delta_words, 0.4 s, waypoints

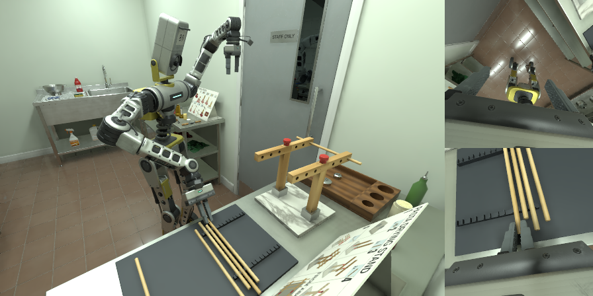R -54 571 569, 37 77 -53, -82 0 -57, 9. L 54 101 1134, 0 100 0, -40 0 -92, 110. Base. Camera 602, 0 44 90, 100 0 0

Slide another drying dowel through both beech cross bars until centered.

R up 40 away 10 tipaway 1 close 9 L right 0 B500500500
